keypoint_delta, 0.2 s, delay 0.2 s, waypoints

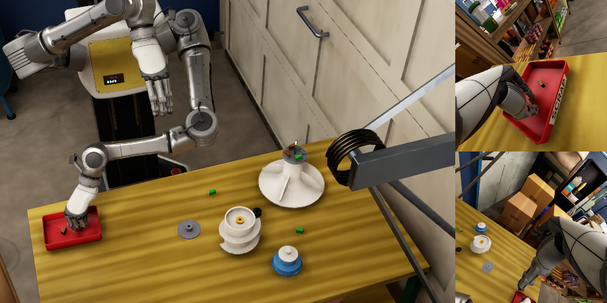R -161 1016 1224, 0 100 0, 33 0 -95, 104, tips 9 -10 133, 25 112 135, 7 113 135, -11 113 131. L -440 1521 1205, 0 100 0, 43 0 90, 8, tips 16 -33 134, 17 -66 136, 7 -49 67, -11 -46 60. Base. Camera 1544, 1 70 71, 100 -1 0

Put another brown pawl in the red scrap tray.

R500500500 L500501500502500504499500495t500502500i500498500r500501501 B500500500
